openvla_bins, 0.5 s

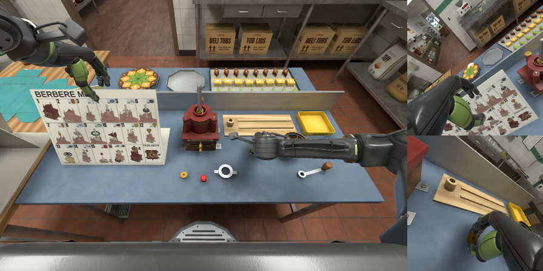R 211 65 692, 0 58 82, 42 -74 53, 19, tips 15 30 124, 24 64 125, 6 63 125, -10 43 56, -22 42 51. L -274 -123 426, 0 58 81, 0 81 -58, 42, tips 15 -18 125, 24 -75 126, 6 -75 125, -9 -40 66, -21 -39 60. Base. Head 0 54. Camera 618, 0 -58 -81

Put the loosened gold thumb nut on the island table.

128 129 130 128 128 128 62 126 114 131 129 137 130 128 134 129 128 128 128 128 128 128 128 128 128 128 128 128 113 128 128 128 128 128 128 128 128 128 128 128 128 128 128 128 128 128 128 128 128
